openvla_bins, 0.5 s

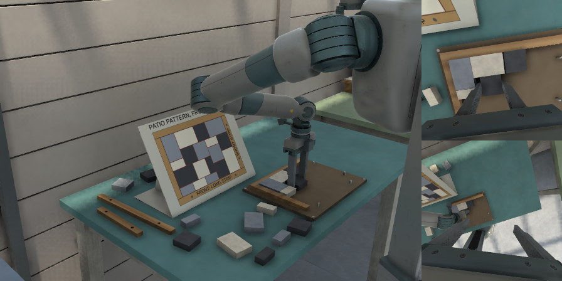R 494 -330 1543, -1 93 37, 94 -12 32, 128. L 299 137 1560, 0 93 37, 68 -27 68, 57. Base. Camera 1628, 1 -93 -38

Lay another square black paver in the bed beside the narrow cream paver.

128 128 128 128 128 128 255 128 129 128 127 129 128 143 128 128 128
